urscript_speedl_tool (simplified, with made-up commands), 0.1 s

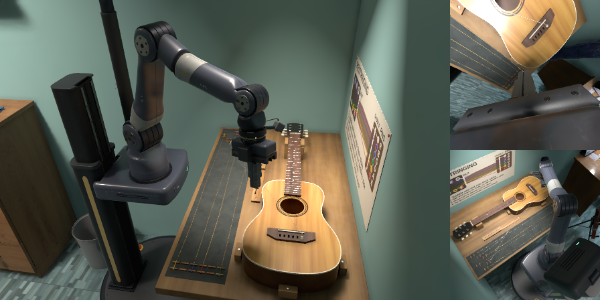R 56 563 715, 4 98 -20, 75 -16 -64, 1. Base. Camera 816, -2 54 84, 100 4 0

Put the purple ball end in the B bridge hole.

speedl(in_tool([0.069, 0.080, 0.059, 0.13, 0.59, 0.39]), a=5)
rq_move(255)
set_base([0.000, 0.000, 0.00])
